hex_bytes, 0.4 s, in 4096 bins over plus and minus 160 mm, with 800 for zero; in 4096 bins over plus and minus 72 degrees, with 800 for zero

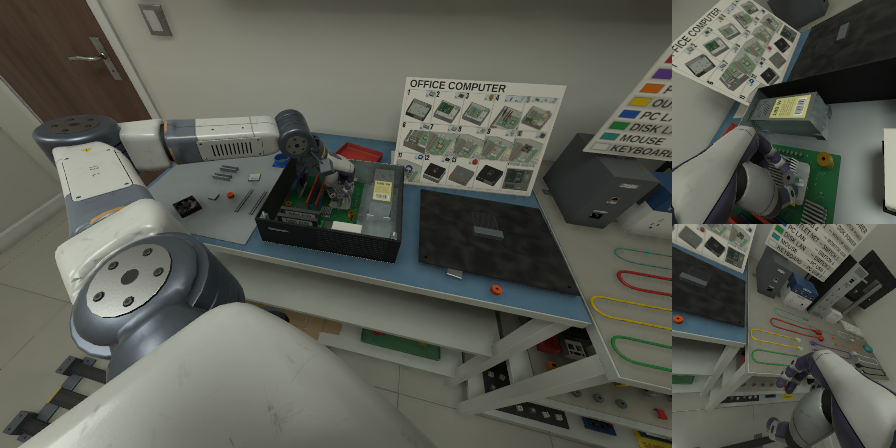R 453 321 -9, 0 100 0, 71 0 70, 37, tips 15 20 124, 24 73 125, 6 73 125, -10 40 66, -22 39 60. L 9 442 504, -1 100 -1, -85 -1 -53, 6, tips 15 -32 124, 16 -61 125, 7 -45 62, -10 -43 56, -22 -41 51. Base. Head 45 48. Camera 507, 0 74 67, 100 0 0

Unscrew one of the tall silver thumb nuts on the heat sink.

8008008008008008009C28008008008008008008008008008008008008008008007FA7FE7FF8097FD3C4FFF800800800800800800800800800800800800800800800800800800800800
